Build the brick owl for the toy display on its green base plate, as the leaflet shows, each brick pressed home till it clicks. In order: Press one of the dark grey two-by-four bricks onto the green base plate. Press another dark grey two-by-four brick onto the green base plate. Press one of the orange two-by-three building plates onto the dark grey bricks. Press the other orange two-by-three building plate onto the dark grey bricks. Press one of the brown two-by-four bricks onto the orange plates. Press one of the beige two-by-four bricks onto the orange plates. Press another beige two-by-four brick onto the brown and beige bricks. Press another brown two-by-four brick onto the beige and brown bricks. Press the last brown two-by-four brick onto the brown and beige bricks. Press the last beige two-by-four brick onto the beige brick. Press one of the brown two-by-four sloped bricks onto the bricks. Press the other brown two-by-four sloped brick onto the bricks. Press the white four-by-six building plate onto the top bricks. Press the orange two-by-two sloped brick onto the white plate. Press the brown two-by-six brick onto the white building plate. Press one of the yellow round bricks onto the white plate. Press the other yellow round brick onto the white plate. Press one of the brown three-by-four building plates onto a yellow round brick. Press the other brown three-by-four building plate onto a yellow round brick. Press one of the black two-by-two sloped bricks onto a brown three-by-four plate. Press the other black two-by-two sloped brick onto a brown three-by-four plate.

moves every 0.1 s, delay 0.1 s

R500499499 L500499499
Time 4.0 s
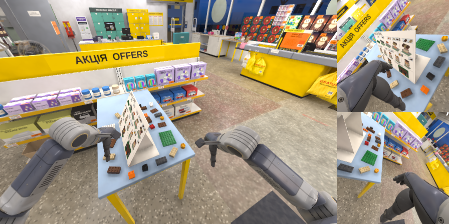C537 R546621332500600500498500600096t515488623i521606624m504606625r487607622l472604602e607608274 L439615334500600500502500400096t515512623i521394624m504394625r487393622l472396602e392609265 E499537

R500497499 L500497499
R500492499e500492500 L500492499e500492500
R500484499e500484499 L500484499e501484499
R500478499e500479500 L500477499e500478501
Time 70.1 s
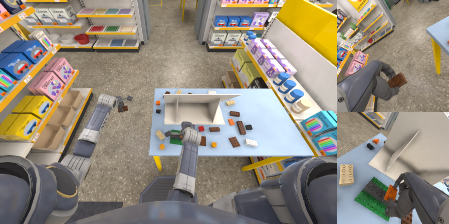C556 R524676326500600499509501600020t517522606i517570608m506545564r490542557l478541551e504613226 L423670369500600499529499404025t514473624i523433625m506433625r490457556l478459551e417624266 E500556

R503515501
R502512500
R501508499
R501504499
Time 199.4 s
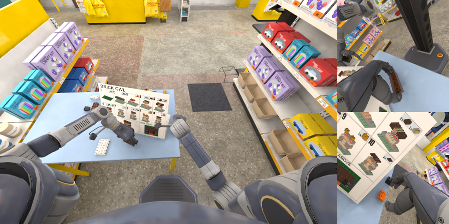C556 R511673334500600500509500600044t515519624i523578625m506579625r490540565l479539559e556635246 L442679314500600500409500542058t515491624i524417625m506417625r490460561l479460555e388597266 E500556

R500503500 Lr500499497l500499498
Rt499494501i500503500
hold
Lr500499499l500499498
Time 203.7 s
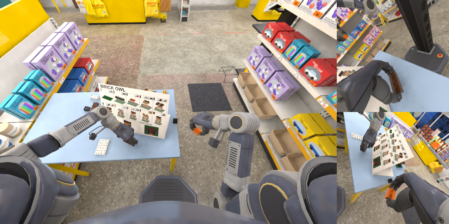C556 R536638313500600500429500571026t515527624i524569625m507569625r490543556l478542551e554635238 L442679314500600500409500542059t514491625i524418625m506417625r490457556l478458551e388597266 E500556

B500490513
B499483523
B499476531
B499470539
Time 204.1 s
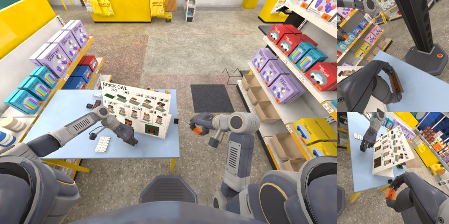C556 R537638313500600500429500571026t515527624i524569625m507569625r490543556l478542551e555635238 L442679314501600500409501542059t514491625i524418625m506417625r490457556l478458551e389597266 E500556

B499464547
B499459555
B500454561
B500450567
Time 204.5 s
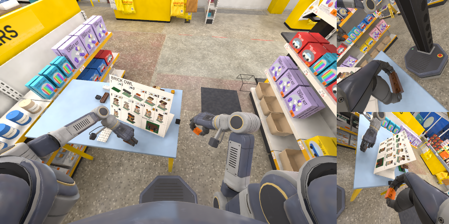C556 R537638313500600500429500571026t515527624i524569625m507569625r490543556l478542551e554635239 L442679315500600500409500542058t514491625i524418625m506417625r490457556l478458551e389597267 E500556

B500446571
B501444575
B501442577
B501441579
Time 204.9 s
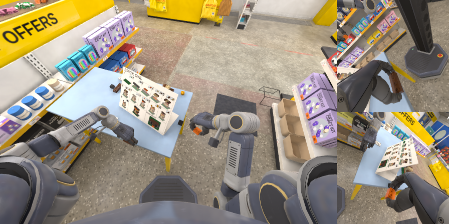C556 R537638313500600500429500571026t515527624i524569625m507569625r490543556l478542551e554635239 L442678315500600500409500542058t514491625i524418625m506417625r490457556l478458551e389598267 E500556

B501440579
B501441579
B500442577
B500445574
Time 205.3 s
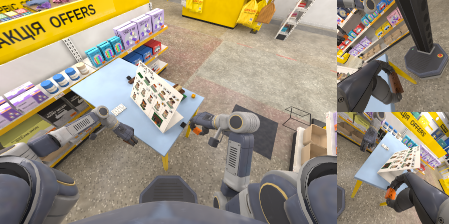C556 R536638313500600500429500571026t515527624i524569625m507569625r490543556l478542551e553635239 L442679315500600500409500542058t514491625i524418625m506417625r490457556l478458551e388598267 E500556

B500448570
B500451565
B500455559
B500460552
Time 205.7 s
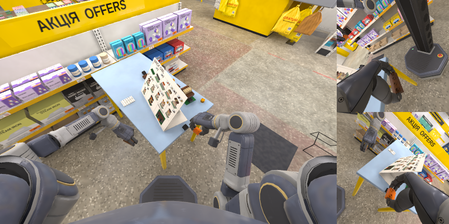C556 R536638313500600500429500571026t515527624i524569625m507569625r490543556l478542551e553635239 L442679315500600500409500542058t514491625i524418625m506417625r490457556l478458551e388598267 E500556

R500499499 B499466545
B499472538
Lt502482498 B499479529
B499485520
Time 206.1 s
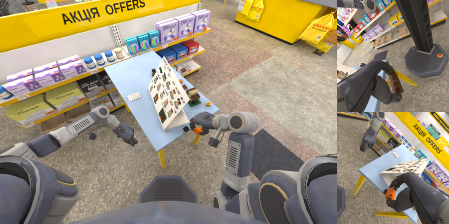C556 R536638313500600500429500571026t515527624i524569625m507569625r490543556l478542551e552635238 L441678315500600500409500542058t514491625i524418625m506417625r490457556l478458551e387598268 E500556

B500492511
B500497504
B500497502
Rt503516496m499492498 B500492505
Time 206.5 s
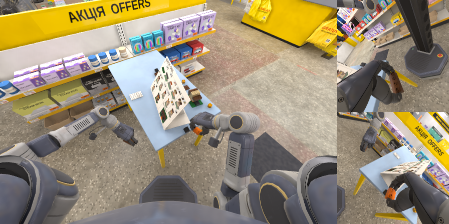C556 R537638313500600500429500571026t515527624i524569625m507569625r490543556l478542551e554635238 L442679314500600500409500542058t515491624i524418625m506417625r490457556l478458551e389597266 E500556

B500486510
B499482513
B499478516
B500473519
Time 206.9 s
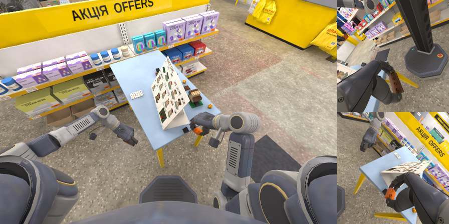C556 R537638313500600500429500571026t516527624i524569625m506569625r490543556l478542551e554635238 L442678314500600500409500542058t515491624i524418625m506417625r490457556l478458551e389597266 E500556

B500469523
B500465525
B500462528
Rt500516496m500494498 B500458531
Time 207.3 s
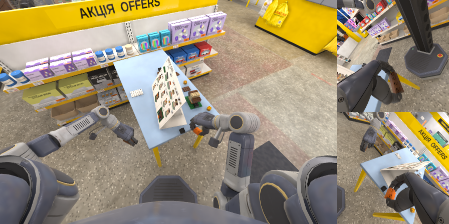C556 R537638313500600500429500571026t516527624i524569625m506569625r490543556l478542551e554635238 L442679314500600500409500542058t515491624i524418625m506417625r490457556l478458551e389597266 E500556

B500454534
B501450536
B501447538
B501444541
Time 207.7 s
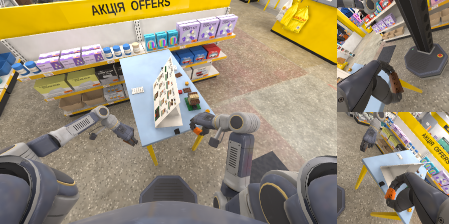C556 R537638313500600500429500571027t515527625i524568625m506569625r490543556l478542551e551635238 L442679315501600500409500542058t515491624i524418625m506417625r490457556l478458551e387597268 E500556

B501441543
B501439545
B501436546
B501434548
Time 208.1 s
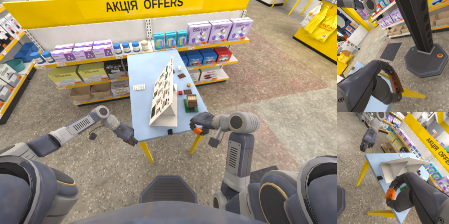C556 R537638313500600500429500571027t515527625i524568625m506569625r490543556l478542551e554635239 L442679315501600500409500542058t515491624i524418625m506417625r490457556l478458551e389597267 E500556

B501432550
B502431551
B502429552
B502428552
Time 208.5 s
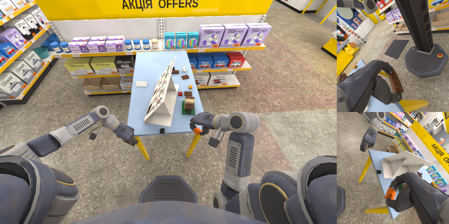C556 R537638313500600500429500571027t515527625i524568625m506569625r490543556l478542551e554635239 L442679315500600500409500542058t515491624i524418625m506417625r490457556l478458551e389598267 E500556

B502428553
B502427553
Lt500482498 B501427553
B501427553
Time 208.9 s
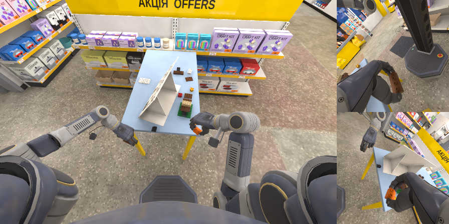C556 R536638313500600500429500571027t515527625i524568625m506569625r490543556l478542551e554635239 L442679315500600500409500542058t515491624i524418625m506417625r490457556l478458551e389598267 E500556

B502427554
B502427553
B502429552
B502430551
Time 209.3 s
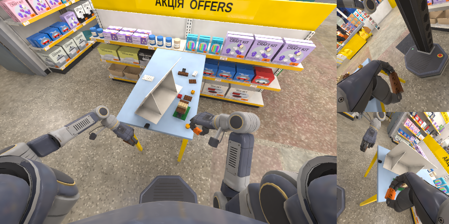C556 R536638313500600500429500571027t515527625i524568625m506569625r490543556l478542551e553635239 L442679315500600500409500542058t514491624i524418625m506417625r490457556l478458551e388598267 E500556

B502432550
B501433549
B501435547
B501436547
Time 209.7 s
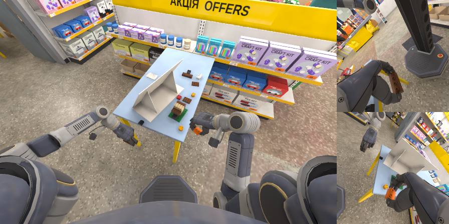C556 R537638312500600500429501571027t515527625i524568625m506569625r490543556l478542551e552635235 L443679313501600500409501542058t514491624i524418625m506417625r490457556l478458551e388598266 E500556

B501440544
B500442541
B500445539
B501450537
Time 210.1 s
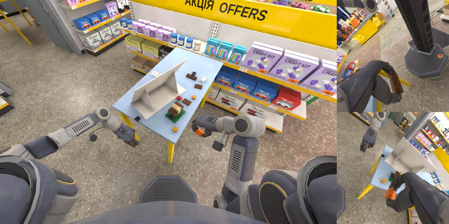C556 R540637310500600500429500571027t515527625i524568625m506569625r490543556l478542551e553635233 L445678312500600500409500542058t514491624i524418625m506417625r490457556l478458551e388597265 E500556

B501454535
B501457532
B501460529
B500464526
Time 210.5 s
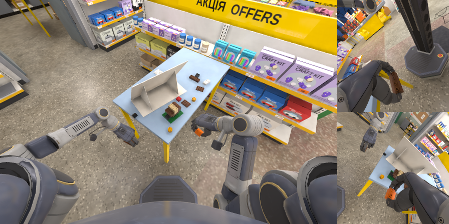C556 R538637310500600500429500571027t515527625i524568625m506569625r490543556l478542551e555635235 L444678312500600500409500542058t514491624i524418625m506417625r490457556l478458551e389597264 E500556

B499468523
B498470523
B499474520
B500480515
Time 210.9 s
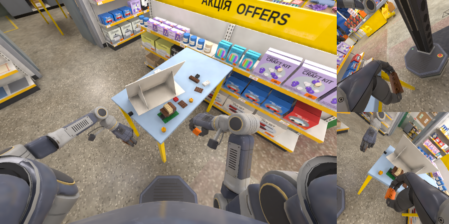C557 R533638309499600499429500571027t515527625i524568625m506569625r490543556l478542551e549635231 L438679310500600499409500542058t514491624i524418625m506417625r490457556l478458551e383597259 E500556

L496499493501500499500 B499486510
B499491506
Lt502482498 B501495503
hold
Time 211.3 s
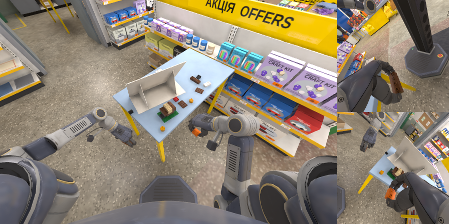C556 R533637310499600500429500571027t515527625i524568625m506569625r490543556l478542551e550635234 L438678312501600500409501542058t514491624i524418625m506417625r490457556l478458551e383598261 E500556

hold
hold
hold
L499500498
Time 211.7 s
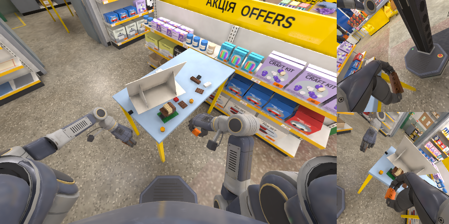C557 R534637309500600500429500571027t515527625i524568625m506569625r490543556l478542551e551635233 L439678311501600500409501542058t515491624i524418625m506417625r490457556l478458551e384597260 E500556

Rt500516496i500492498m499493498
hold
hold
hold
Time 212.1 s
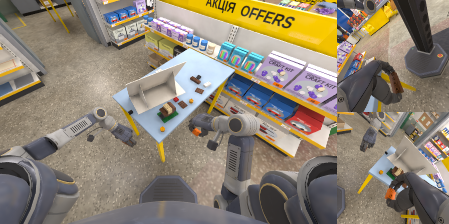C557 R534638309500600500429500571027t514527625i524568625m505569625r490543556l478542551e550635233 L439678311501600500409501542058t515491624i524418625m506417625r490457556l478458551e384597260 E500556

hold
R499500498 L505493503500492500500
L511486510500483500500
L515479515500476500500
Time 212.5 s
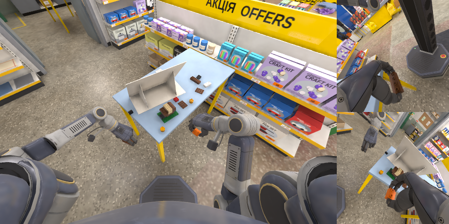C557 R534637309500600500429500571027t514527625i524568625m505569625r490543556l478542551e550635233 L441675314500600500405500530058t515491624i524418625m506417625r490457556l478458551e384597259 E500556

L519475519500470500500e498496503
L521475520500467500500e498494506
L522478521500466500500e500495509
L522484522501465500500e502495514
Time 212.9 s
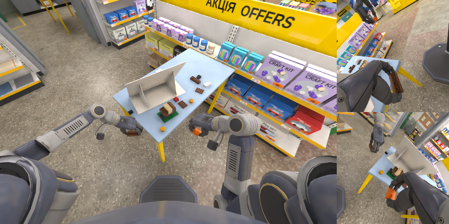C557 R534637309500600500429500571027t514527625i524568625m505569625r490543556l478542551e550635233 L451664323500600500402500482058t515491624i524418625m506417625r490457556l478458551e382595257 E500556

L522490521501465500500
L523496520500466499500e512510520
L522499521500467499500e522528516
Rt502516495 L522501521500466500500e531537515
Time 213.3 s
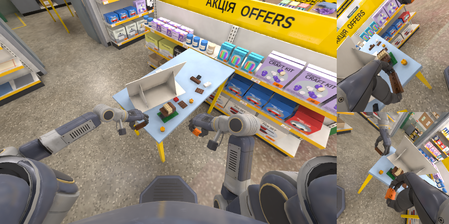C557 R534637309500600500429500571027t514527625i524568625m505569625r490543556l478542551e550635233 L461661333500600500424500435058t515491624i524418625m506417625r490457556l478458551e385599260 E500556

L522501521501465500500
L522501522501464500500
L522502521500464500500
L521503520500465500500e551524533
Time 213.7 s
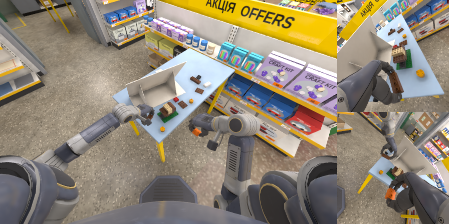C557 R534637309500600500429500571026t515527624i524568625m505569625r490543556l478542551e550635233 L470661343500600500461500408058t515491624i524418625m506417625r490457556l478458551e397612262 E500556

L521503520500465501500e549512540
L521503521499464501500e551502546
L521503521499465500500e552493549
L521502519500466500500e552487547
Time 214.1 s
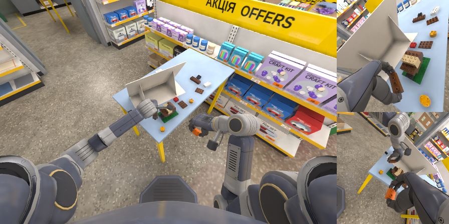C557 R534637309500600500429500571026t515527624i524568625m505569625r490543556l478542551e550635233 L481661354500600499520499402058t515491624i524418625m506417625r490457556l478458551e421619279 E500556

L520501518501468501500e553483543
L516501514501474501500e548482534
L512500510500481500500
L505500504500490499500
